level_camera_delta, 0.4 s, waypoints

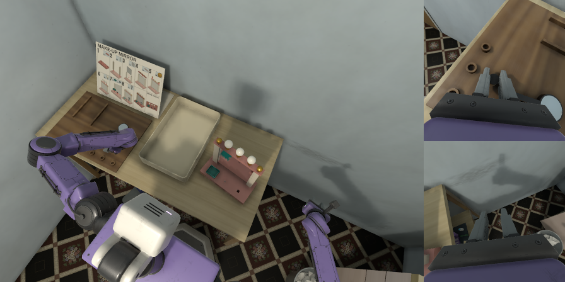R 503 1010 207, 45 71 54, 77 1 -64, 30. L -496 1122 507, -71 71 7, 9 0 100, 23. Base. Camera 1935, 4 89 45, 100 -4 0

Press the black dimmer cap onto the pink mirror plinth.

R500500500 L561431494494522492478 B500500500
